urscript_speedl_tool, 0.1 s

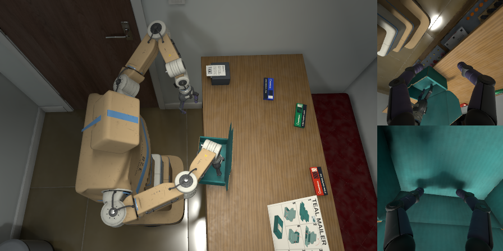R 130 1471 394, 23 97 1, -1 -1 100, 67, tips 0 -42 146, 0 42 147. L -26 1334 681, 15 98 -14, 70 0 72, 72, tips 0 45 146, 0 -44 147. Base. Camera 1501, -2 92 39, 100 3 0

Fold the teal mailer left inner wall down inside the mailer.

speedl(in_tool([-0.003, 0.000, 0.003, 0.00, 0.00, 0.00]), a=5) # right
rq_move(120) # right
set_thumb([0.000, 0.000, 0.000]) # right
set_index([0.000, 0.000, 0.000]) # right
speedl(in_tool([0.000, 0.000, 0.000, 0.00, 0.00, 0.00]), a=5) # left
rq_move(109) # left
set_thumb([0.000, 0.000, 0.000]) # left
set_index([0.000, 0.000, 0.000]) # left
set_base([0.008, 0.000, 0.00])
